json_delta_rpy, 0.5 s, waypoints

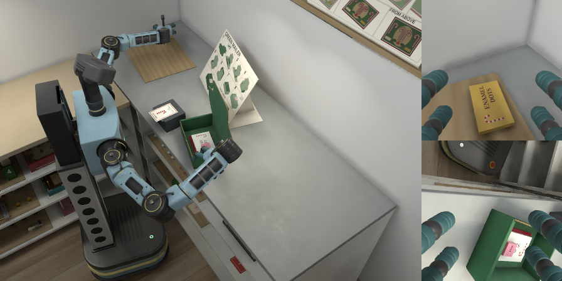R 394 -318 163, -27 51 -82, -39 72 57, 63, tips 18 -39 131, 19 40 131, -19 40 131, -19 -40 131. L 503 782 92, 20 91 -37, 98 -22 0, 75, tips 19 46 131, 19 -46 131, -19 -46 131, -19 46 131. Base. Camera 124 -1299 1394, 20 65 -73, 95 -31 -2

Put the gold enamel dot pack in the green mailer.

{"right": {"position": {"x": 0.1, "y": 0.1, "z": 0.0}, "grip": 0.57, "thumb": {"thumb_x": 0.0, "thumb_y": 0.5, "thumb_z": -0.1}, "index": {"index_x": 0.0, "index_y": 0.1, "index_z": -0.9}, "middle": {"middle_x": 0.0, "middle_y": 0.6, "middle_z": -0.9}, "ring": {"ring_x": 0.0, "ring_y": -0.2, "ring_z": -0.4}}, "left": {"position": {"x": 7.3, "y": 45.9, "z": -57.7}, "rotation": {"roll": 0.0, "pitch": 0.1, "yaw": 0.1}, "thumb": {"thumb_x": 0.0, "thumb_y": 0.1, "thumb_z": 0.0}, "index": {"index_x": 0.0, "index_y": -0.2, "index_z": 0.0}, "middle": {"middle_x": 0.0, "middle_y": -0.2, "middle_z": 0.0}, "ring": {"ring_x": 0.0, "ring_y": -0.1, "ring_z": 0.0}}, "base": {"forward": 0.0, "left": 0.2, "turn_left": 0.0}}
